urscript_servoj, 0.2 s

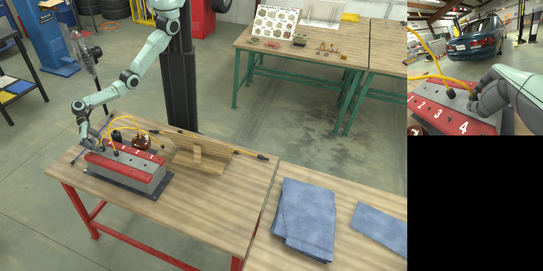R joints 40 48 43 57 -76 -18, 751 -280 147, 17 73 -66, 98 -21 1, 9, tips 21 36 148, 21 74 150, 9 55 75, -14 52 66. Torso joints 669. Base. Camera 1748 382 1186, -73 -8 -67, -9 100 -2
servoj([0.7060, 0.8408, 0.7506, 0.9995, -1.3261, -0.3170])
rq_move(235)
set_thumb([0.021, 0.036, 0.148])
set_index([0.021, 0.074, 0.150])
set_middle([0.009, 0.055, 0.075])
set_ring([-0.014, 0.052, 0.066])
set_torso([0.669])
set_base([0.000, 0.000, 0.0000])

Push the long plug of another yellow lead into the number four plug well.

servoj([0.7062, 0.8432, 0.7421, 1.0000, -1.3240, -0.3210])
rq_move(234)
set_index([0.021, 0.075, 0.150])
set_base([0.000, 0.000, -0.0002])
